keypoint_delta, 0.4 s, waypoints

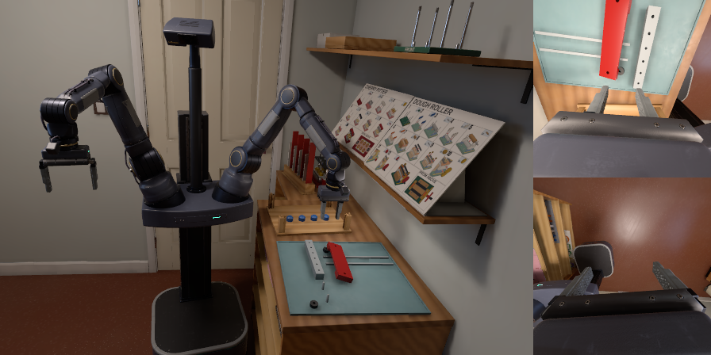R -550 423 899, 0 100 0, -96 0 -29, 110. L 286 597 1138, 0 100 0, -99 0 -11, 49. Base. Camera 772, 2 37 93, 100 -7 0

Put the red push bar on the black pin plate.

R500500500 L575619447430476509466514494 B500500500
